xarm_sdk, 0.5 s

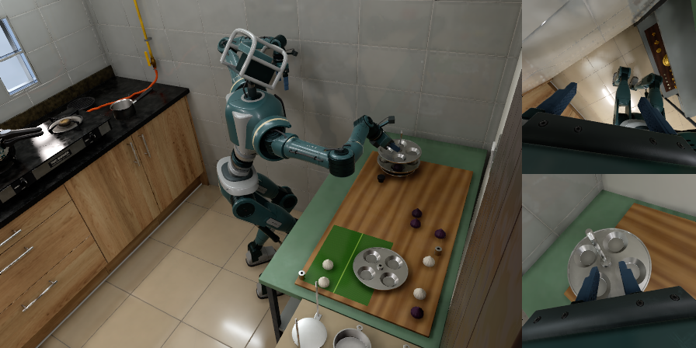R 549 -277 142, 71 -2 -70, -3 -100 0, 36. L 251 299 266, 0 0 -100, 0 -100 0, 110. Base. Camera -265 -1489 1143, 15 78 -61, 95 -27 -12
right.set_servo_cartesian([549.5, -276.9, 142.2, -179.8, -45.2, -1.7])
right.set_gripper_position(276)
left.set_servo_cartesian([251.0, 299.1, 266.4, 180.0, 0.0, 0.0])
left.set_gripper_position(850)
base.move(0.0, 0.0, 0.0)

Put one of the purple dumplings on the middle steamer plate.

right.set_servo_cartesian([511.5, -353.9, 144.9, -179.8, -44.7, 7.2])
right.set_gripper_position(349)
left.set_servo_cartesian([250.8, 298.9, 266.5, 180.0, 0.0, 0.0])
base.move(-0.2, -0.1, 0.0)
